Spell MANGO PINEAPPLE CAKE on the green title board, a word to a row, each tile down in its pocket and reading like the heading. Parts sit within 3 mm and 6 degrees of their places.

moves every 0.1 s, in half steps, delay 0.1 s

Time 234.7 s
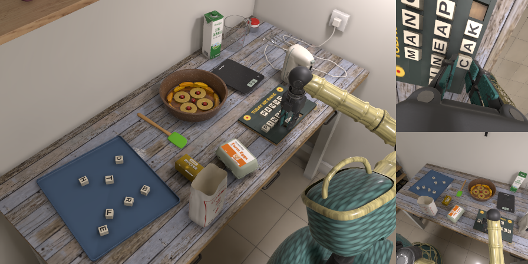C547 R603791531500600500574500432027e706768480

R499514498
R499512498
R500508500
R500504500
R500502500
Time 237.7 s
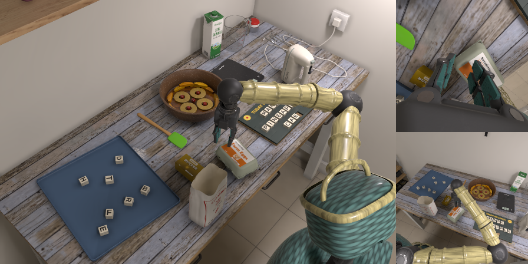C547 R530777492500600500595500469040e641749518

R409500437500484500500
R410500434499484503500e392480510
R412498433499484503500e393486507
R414498434498484501500e392488503
R413498432498484501500e391486497
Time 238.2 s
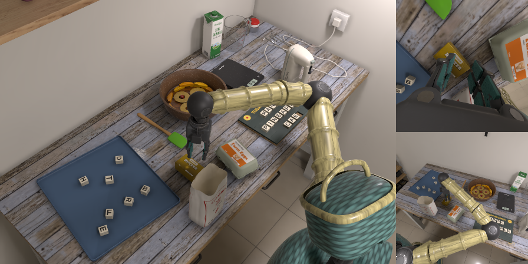C547 R506776475500600500599500484040e610743521

R414500429501484502500e392482491
R416500428501484502500e388484484
R416500428500484500500e393484481
R417500427498484501500e394488476
R419498426499484503500e395488470
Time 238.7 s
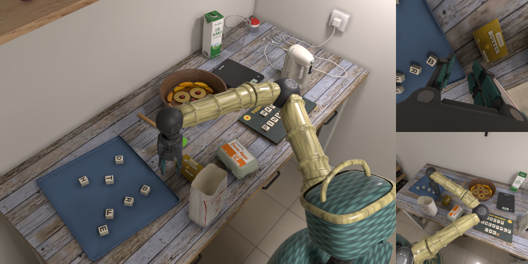C547 R482777456501600500600499499040e580739517

R421500425499482503500e397492466
R420500423499482503500e400492462
R420500423501484502500e401490457
R422498424501484502500e402490451
R423498421499484503500e408494450
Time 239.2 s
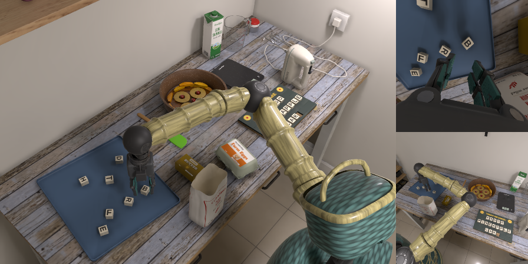C547 R460777435501600500599499515040e552736506

R425500420499484503500e410496446
R426506419498484501500e413496442
R431512423498484501500e421502444
R438522430501484502500e431510449
R452532448501486502500e448514460
